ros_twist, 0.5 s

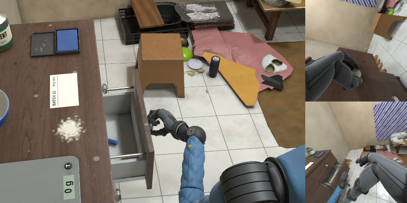R 511 -65 585, -10 78 -62, 99 2 -14, 96, tips 17 -13 122, 29 106 123, 6 107 125, -18 107 121. L 712 353 84, 24 66 -71, -94 -1 -33, 23, tips 17 -27 123, 25 -69 125, 6 -66 124, -13 -41 58. Camera -200 549 1248, 66 -14 -74, -17 -99 4

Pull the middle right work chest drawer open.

right_twist: {linear: {x: 0.000, y: 0.000, z: 0.000}, angular: {x: 0.00, y: 0.00, z: 0.00}}
right_gripper: {position: 0.096}
right_thumb: {thumb_x: 0.000, thumb_y: 0.000, thumb_z: 0.000}
right_index: {index_x: 0.000, index_y: 0.000, index_z: 0.000}
right_middle: {middle_x: 0.000, middle_y: 0.000, middle_z: 0.000}
right_ring: {ring_x: 0.000, ring_y: 0.000, ring_z: 0.000}
left_twist: {linear: {x: 0.000, y: -0.201, z: -0.001}, angular: {x: 0.00, y: 0.00, z: 0.00}}
left_gripper: {position: 0.008}
left_thumb: {thumb_x: 0.000, thumb_y: 0.000, thumb_z: 0.000}
left_index: {index_x: 0.000, index_y: 0.000, index_z: 0.000}
left_middle: {middle_x: 0.000, middle_y: 0.000, middle_z: 0.000}
left_ring: {ring_x: 0.000, ring_y: -0.002, ring_z: -0.002}
